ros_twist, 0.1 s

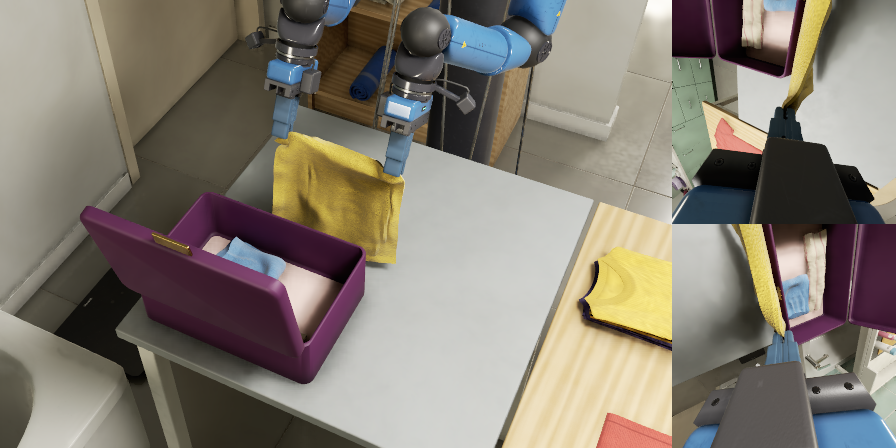R 535 -92 254, 43 2 -90, 90 5 43, 4. L 523 118 255, 43 3 -90, -90 -5 -43, 4. Base. Camera 1448 541 1225, -58 -34 -74, -50 87 0

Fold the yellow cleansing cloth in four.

right_twist: {linear: {x: -0.114, y: -0.006, z: -0.053}, angular: {x: 0.00, y: 0.13, z: 0.01}}
right_gripper: {position: 0.004}
left_twist: {linear: {x: -0.107, y: -0.012, z: -0.059}, angular: {x: 0.00, y: 0.15, z: 0.01}}
left_gripper: {position: 0.004}
cmd_vel: {linear: {x: 0.000, y: 0.000}, angular: {z: 0.00}}
